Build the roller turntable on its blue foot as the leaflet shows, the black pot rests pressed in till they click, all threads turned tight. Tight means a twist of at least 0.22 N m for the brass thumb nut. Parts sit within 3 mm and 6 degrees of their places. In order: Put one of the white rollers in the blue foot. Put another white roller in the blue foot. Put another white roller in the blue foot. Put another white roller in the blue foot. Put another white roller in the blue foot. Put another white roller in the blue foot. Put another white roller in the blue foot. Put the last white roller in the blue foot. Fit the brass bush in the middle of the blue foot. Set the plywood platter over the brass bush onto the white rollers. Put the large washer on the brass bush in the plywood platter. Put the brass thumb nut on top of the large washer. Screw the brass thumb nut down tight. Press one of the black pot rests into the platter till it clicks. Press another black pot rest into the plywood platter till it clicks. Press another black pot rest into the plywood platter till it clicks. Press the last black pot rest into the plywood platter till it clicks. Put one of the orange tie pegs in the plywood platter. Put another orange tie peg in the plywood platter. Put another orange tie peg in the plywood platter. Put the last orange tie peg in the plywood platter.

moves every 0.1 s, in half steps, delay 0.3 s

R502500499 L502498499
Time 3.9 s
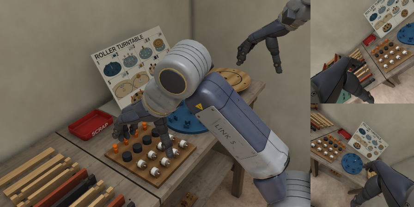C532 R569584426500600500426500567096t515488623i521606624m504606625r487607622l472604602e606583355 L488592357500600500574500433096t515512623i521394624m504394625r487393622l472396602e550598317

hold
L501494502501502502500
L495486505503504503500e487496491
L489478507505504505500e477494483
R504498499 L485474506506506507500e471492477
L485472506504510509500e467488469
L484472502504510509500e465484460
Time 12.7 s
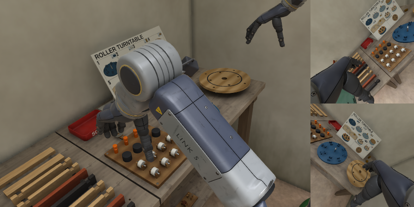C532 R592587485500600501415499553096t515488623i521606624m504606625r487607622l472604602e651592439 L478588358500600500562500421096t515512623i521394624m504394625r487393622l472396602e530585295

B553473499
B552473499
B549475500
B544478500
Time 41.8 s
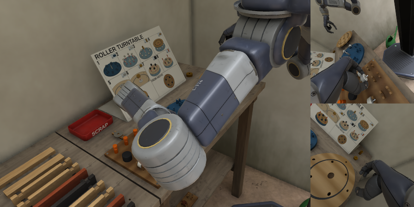C532 R578615538500600500413500550040t515520624i524574625m506574625r490540566l479539560e633613479 L499636416500600500429500429012t515473624i515438625m507456567r490459560l479460555e497570327

L530498620502516501500e468506630
L530500620502516499500e482504635
L528500621502516499500e494502636
L527498617502514501500e506498633
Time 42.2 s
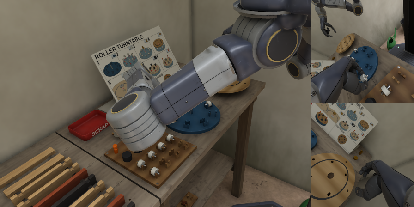C532 R578615538500600500413500550040t515520624i524574625m506574625r490540566l479539560e633613479 L504636443500600500421500439012t515473624i515438625m507456567r490459560l479460555e483573354

L524498599501512502500e515496612
L518500576502510501500e519496590
L510508547502506501500
L505516519502504499500
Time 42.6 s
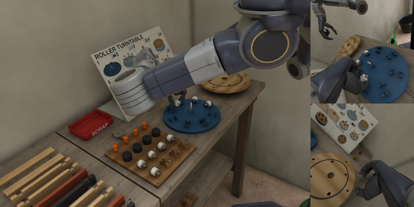C532 R578615538500600500413500550040t515520624i524574625m506574625r490540566l479539560e633613479 L511636473500600499414500450012t515473624i515438625m507456567r490459560l479460555e483572390

L501514504
hold
hold
L499498496501500502500
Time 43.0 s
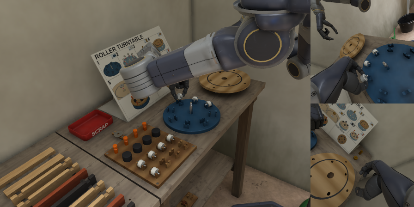C532 R578615538500600500413500550040t515520624i524574625m506574625r490540566l479539560e633613479 L513639482500600500411500454012t515473624i515438625m507456567r490459560l479460555e485573398

hold
L501500498
L501510498504500501500
L501522498507502502500
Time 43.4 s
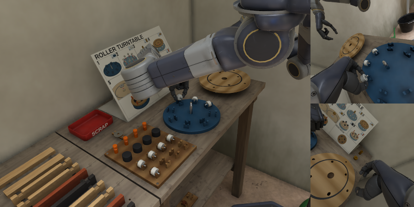C532 R578615538500600500413500550040t515520624i524574625m506574625r490540566l479539560e633613479 L513639482500600500411500454012t515473624i515438625m507456567r490459560l479460555e485573398

L501522498505500503500
L501518498
L501510498
hold
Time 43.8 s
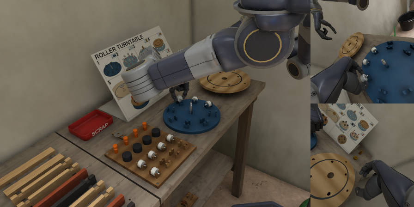C532 R578615538500600500413500550040t515520624i524574625m506574625r490540566l479539560e633613479 L513642483499600503411500454012t515473624i515438625m507456567r490459560l479460555e486575397

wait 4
L499496498
hold
L501498498
hold
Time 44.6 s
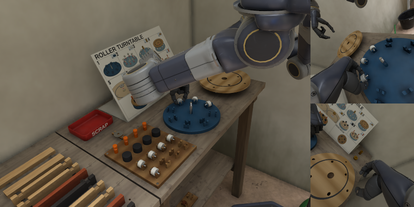C532 R578615538500600500413500550040t515520624i524574625m506574625r490540566l479539560e633613479 L513644482498600503411500454012t515473624i515438625m507456567r490459560l479460555e487576397

hold
Lt500498500i500502500
Lt499500500i500501500
Lt500501500i500499500
Lt500503500i500497500
